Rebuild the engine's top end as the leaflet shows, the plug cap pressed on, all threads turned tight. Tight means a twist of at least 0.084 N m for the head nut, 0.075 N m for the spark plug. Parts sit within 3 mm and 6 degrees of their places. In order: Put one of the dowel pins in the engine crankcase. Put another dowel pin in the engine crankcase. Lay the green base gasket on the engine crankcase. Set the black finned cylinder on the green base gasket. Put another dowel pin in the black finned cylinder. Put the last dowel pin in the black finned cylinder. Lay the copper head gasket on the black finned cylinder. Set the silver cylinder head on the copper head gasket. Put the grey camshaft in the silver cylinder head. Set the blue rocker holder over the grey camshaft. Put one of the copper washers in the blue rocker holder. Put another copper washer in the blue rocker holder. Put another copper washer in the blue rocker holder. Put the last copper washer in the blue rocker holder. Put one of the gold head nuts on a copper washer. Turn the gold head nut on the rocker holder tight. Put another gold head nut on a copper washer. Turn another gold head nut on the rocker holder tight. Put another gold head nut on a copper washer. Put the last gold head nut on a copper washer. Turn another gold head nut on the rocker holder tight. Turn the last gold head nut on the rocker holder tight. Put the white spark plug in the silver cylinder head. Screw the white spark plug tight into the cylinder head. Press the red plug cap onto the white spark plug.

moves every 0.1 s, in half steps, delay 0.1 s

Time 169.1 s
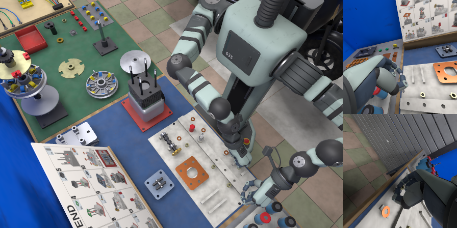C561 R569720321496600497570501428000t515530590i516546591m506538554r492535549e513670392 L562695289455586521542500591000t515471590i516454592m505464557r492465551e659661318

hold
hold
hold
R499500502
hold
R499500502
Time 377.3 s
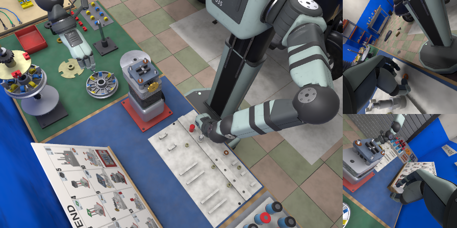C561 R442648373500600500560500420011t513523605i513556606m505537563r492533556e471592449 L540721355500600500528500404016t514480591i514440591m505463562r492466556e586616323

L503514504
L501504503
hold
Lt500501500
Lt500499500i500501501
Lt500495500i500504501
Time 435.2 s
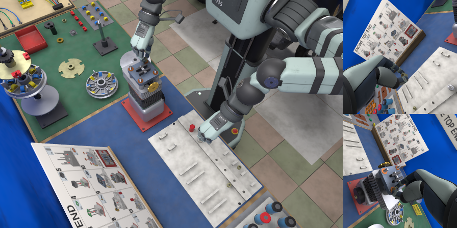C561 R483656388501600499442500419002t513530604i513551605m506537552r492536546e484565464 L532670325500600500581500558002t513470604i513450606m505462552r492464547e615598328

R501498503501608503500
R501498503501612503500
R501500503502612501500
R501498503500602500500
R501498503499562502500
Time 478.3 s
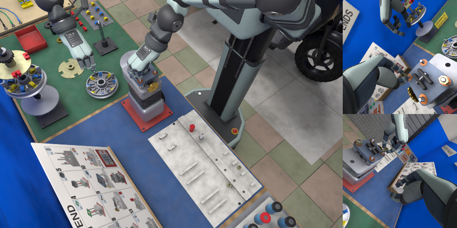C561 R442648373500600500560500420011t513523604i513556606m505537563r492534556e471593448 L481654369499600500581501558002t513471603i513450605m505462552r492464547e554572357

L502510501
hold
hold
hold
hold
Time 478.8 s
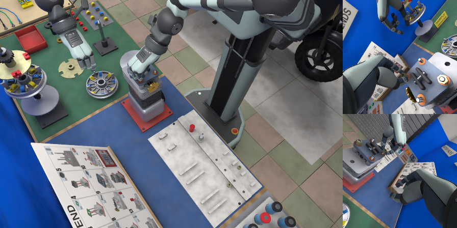C561 R442648373500600500560500420011t513523604i513556606m505537563r492534556e471593448 L481656369499600500581501558002t513471603i513450605m505462552r492464547e553573357

hold
L505500498
hold
hold
hold
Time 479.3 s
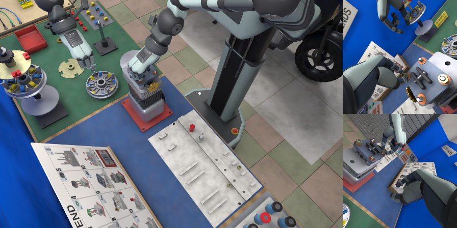C561 R442648373500600500560500420011t513523604i513556606m505537563r492534556e471593449 L481656368499600500581501558002t513471603i513450605m505462552r492464547e553573357

L503506499
L503512499
hold
L505502498
hold
hold
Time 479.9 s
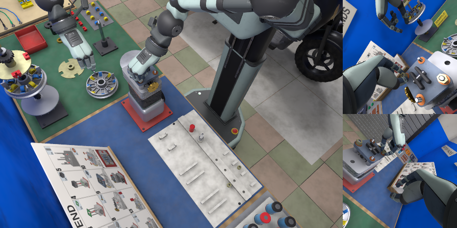C561 R442648373500600500560500420011t513523604i513556606m505537563r492534556e471593449 L481658368499600500581501558002t513471603i513450605m505462552r492464547e552574357

L504502500500512500500
L504502500498528499500
L505502498499558497500
L505502498501586498500e558534424
L505502498500598500500t501492498i502511497
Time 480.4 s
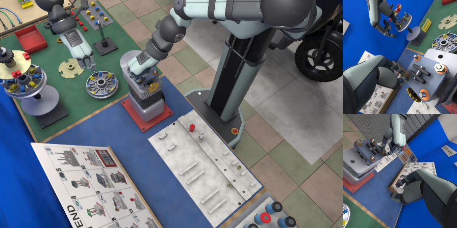C561 R442648373500600500560499420011t513523604i513556606m505537563r492534556e471593448 L481658369500600499595500531002t513471603i513450605m505462552r492464547e557575351

L505502498500600500500
L505502498498602499500
L504504500498602499500
L504504500500602500500t499494498i502512496
L504504500500602500500
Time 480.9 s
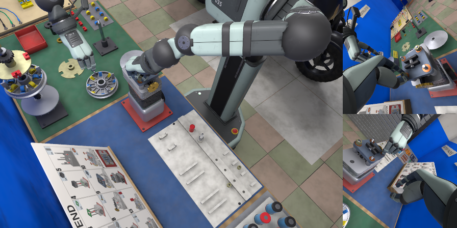C561 R442648373500600500560500420011t513523604i513556606m505537563r492534556e471593449 L481657368500600499582500443002t514470604i513449606m505462552r492464547e566583339

L504504500498602499500
L504504500498602499500
L506504501498602499500
L508504502499596497500
L511504501499562497500
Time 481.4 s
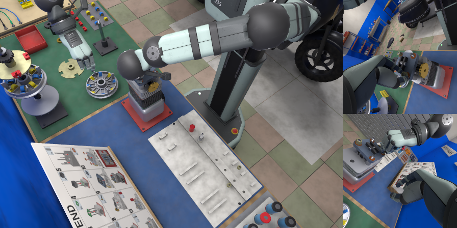C561 R442648373500600500560500420011t513523604i513556606m505537563r492534556e471593449 L480657368499600500504500400002t514470604i513450606m505462552r492464547e551585348

hold
hold
L508502497500502500500
L505502498
hold
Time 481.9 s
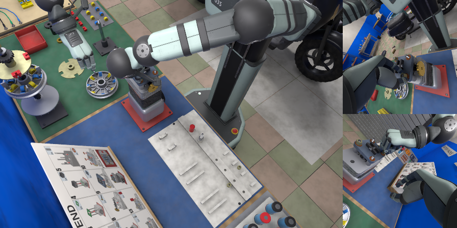C561 R442648373500600500560500420011t513523604i513556606m505537563r492534556e471593449 L481658369499600500485500401002t511471603i514450605m505462552r492464547e544587353

Lt502494499i501508497
L505500498t500498499i500503499
L505496498t500500499i500499500
L505490498t500501500
L504484500500492500500i500499500
L503486499499458502500t500501501
L503494499499424502500t500503500i500498500
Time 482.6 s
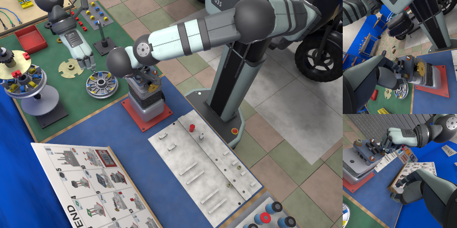C561 R442648373500600500560500420011t513523604i513556606m505537563r492534556e471593449 L481656368500600500487500401005t511472603i514448606m505462552r492464547e545586353

L504496500502406501500t500502500i500498500e568500438
L504498500502402501500i500498500
L503498499502404501500t501501500m500501502r500501502
L502498501501404503500m500501504r500501503
L499498502499402502500
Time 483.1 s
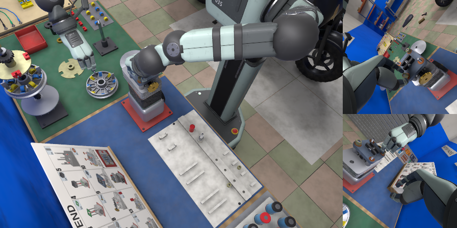C561 R443648372500600500560500420011t513523604i513556606m505537563r492534556e471593449 L482655368500600500563500423009t511474604i513444606m505462553r492464548e563584340

L499498502500402500500m500500502
L501498503502402501500e491480518
L500498504501402503500
L501498503501404503500t500501500m500500501
L499498502502410501500m500500502r500501502
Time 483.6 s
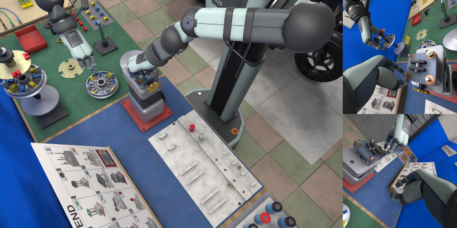C561 R442648373500600500560500420011t513523604i513556606m505537563r492534556e471593448 L482655368500600500600500503009t511475604i513444606m505463556r492465550e565578343

L498506504500442500500t501502501i499500500m500499503r500501504
L497512505501478498500m500499503r500501504
L500510500m500500502
Lm500500502r500500502
hold
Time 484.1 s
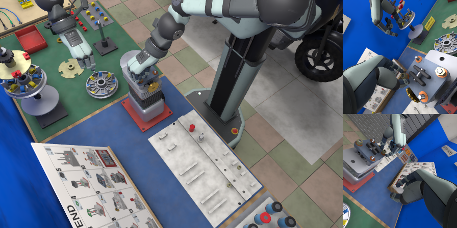C561 R442648373500600500560500420011t513523604i513556606m505537563r492534556e471593448 L481657369501600500589499545011t512477605i513444606m505462559r492466554e556575352

Lm500500502
hold
hold
Lm500501501
L501498503
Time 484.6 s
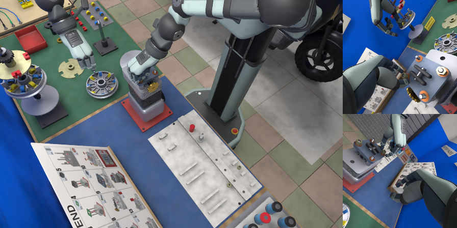C561 R442648373500600500560500420011t513523604i513556606m505537563r492534556e471593448 L481657368501600500590499544011t512477605i513444606m505463561r492466555e556575352

hold
hold
hold
Lt500496500i500506500
Lt501494500i501507500
Li501507500
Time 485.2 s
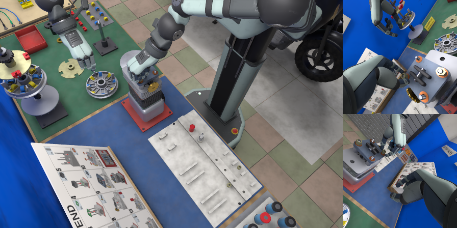C561 R442648373500600500560500420011t513523604i513556606m505537563r492534556e471593448 L481657369501600500590499544008t512475605i513447606m505464562r492466555e555574353

Lt500498500i500504499
Lt500495498i501507497m500500499r500500499
Lt501490497i502511496m500500497r500500497
Lt501489496i502512496
Lm500500497
Lt501489496m500500497r500500498
Lr500500498
L502498501500506500500t501489497m500500497r500500498
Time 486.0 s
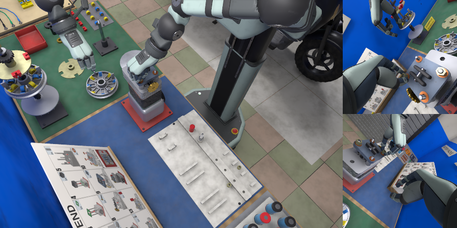C561 R442648373500600500560500420011t513523604i513556606m505537563r492534556e471593448 L481657369501600500590499544002t513472604i513451606m506463558r492466552e555575353

L502498501500518500500
L504500500500542500500m500500497r500500498e527520460
L504500500500574500500
L503500499500596500500
L503500499500604500500m500499498r500499498
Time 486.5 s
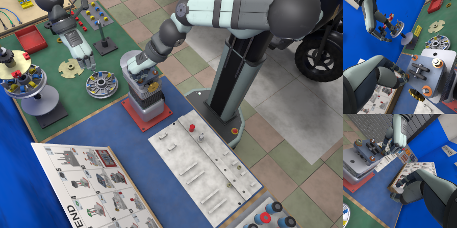C561 R442648373500600500560500420011t513523604i513556606m505537563r492534556e471593449 L481657369501600500599499514002t513472604i513451606m506463554r492466549e561578345

L503500499500606500500
L502500501500606500500e483532489
L502500501500606500500
L502500501500606500500r499499499
L502500501500604500500
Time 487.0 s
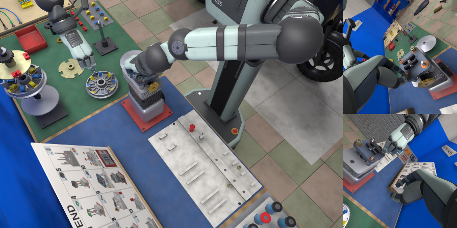C561 R442648373500600500560500420011t513523604i513556606m505537563r492534556e471593449 L481657369501600500567500426002t514471604i513451606m506462553r492465547e562585340

L502500501500604500500
L504500502498606499500
L504500502498606499500
L502500501498604499500t498491497i502513495
L502500501500604500500
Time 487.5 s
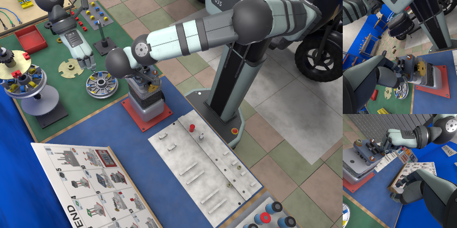C561 R442648373500600500560500420011t513523604i513556606m505537563r492534556e471593449 L481657369500600501476501403002t514471604i513450606m506462553r491464547e542588355

L504500502499606502500
L504500502497606501500
L502498501498582499500
L501498503498540499500
L504500502
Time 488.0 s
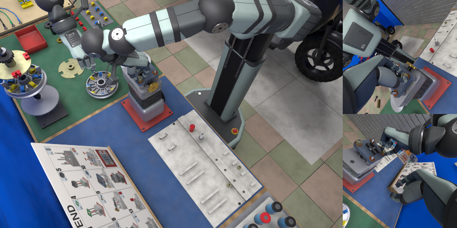C561 R442648373500600500560500420011t513523604i513556606m505537563r492534556e471593448 L481657368501600500408501460002t513471604i513450606m506462553r491464547e529597372

hold
hold
L502498501t499496499i501507498
L502496501t501500500i500501500
L504492502t500501500i500499500e498502504
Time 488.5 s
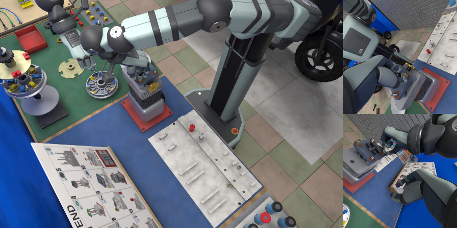C561 R442648373500600500560500420011t513523604i513556606m505537563r492534556e471593448 L481657368501600500407501464003t513471604i513449606m506462553r491464547e528597373

L504488502502492501500e500498500
L504490502500454500500t500501500i500500499
L504496500499414502500t500502500
L505498498500394500500t500505500i500496499m500500501
L505498498500390500500t500504500i500495500m500500502r500501504
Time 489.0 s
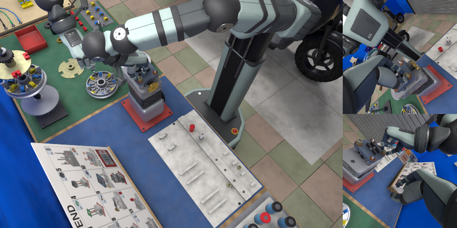C561 R442648373500600500560499420011t513523604i513556606m505537563r492534556e471592449 L480656369500600500430500429005t513473604i513448605m506462553r491464547e531593368

L505498498500392500500i500496500m500501506r501502505
L504498500502394501500i500499500m500500505r501502506
L504498502501392503500i500501500m500500505r500501505
L504500502499392502500m500500502r500500504e580498429
L502500501500392500500t499501500m500500502
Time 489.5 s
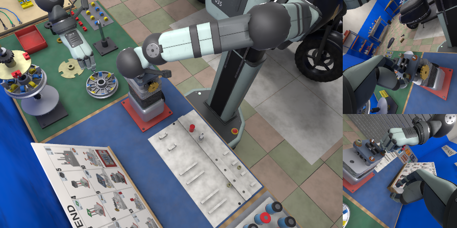C561 R442648373500600500560500420011t513523604i513556606m505537563r492534556e471592449 L481655368500600500524500403010t513476604i513445605m506463559r492466554e550585348

L500500500500392500500m499500502
L499498502500392500500i499499500
L500498504500392500500
L500498504499392502500m500500501e501482512
L501496503497392501500
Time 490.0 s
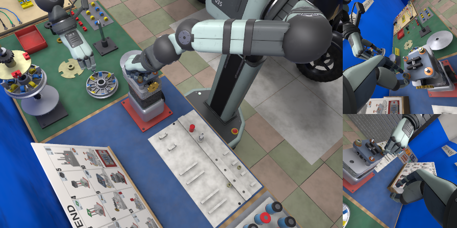C561 R442648372500600500560500420011t513523604i513556606m505537563r492534556e471593449 L481656368501600501595499468011t512477604i512444605m505463561r492466555e566583339

L499498502500392500500
L498498504499400502500m500500501
L498506504499436502500
L499512502
hold
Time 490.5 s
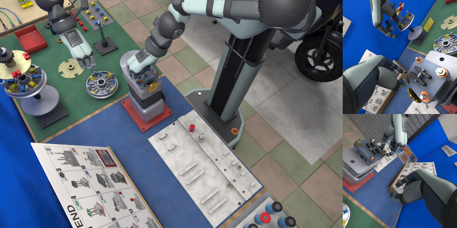C561 R442648373500600500560499420011t513523604i513556606m505537563r492534556e471593448 L480656369500600500590500544011t512477604i512444605m505463562r492466555e556575351

L505504498500500500500
hold
hold
Lt500499500i500501500
Lt500496500i500505500
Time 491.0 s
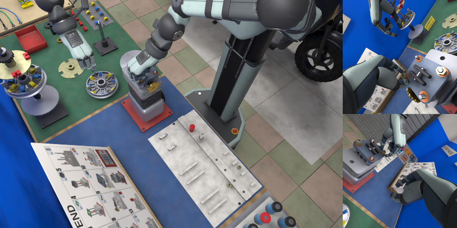C561 R442648373500600500560500420011t513523604i513556606m505537563r492534556e471593448 L481657369501600500590500544011t512477604i512444605m505463562r492466555e555576352

hold
Lt500496500i500505500
Lt500496500i500504500
Lt500498500
Lt501497499i501504499
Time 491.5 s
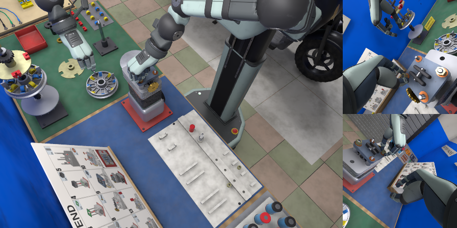C561 R442648373500600500560500420011t513523604i513556606m505537563r492534556e471593449 L481657369501600500590500544004t513473605i513449606m505463562r492466555e555576352

Lt501493498i502508497m500500498r500500498
Lt501490497i502511496m500500497
Lt501490497r500500497
Lt501489496i501510496m500500497
Lr500500498
Lt501489497m500500497r500500498
L502498501500510500500r500500498
L502498501500528500500e517516471
L503498499500560500500m500500498r500500498
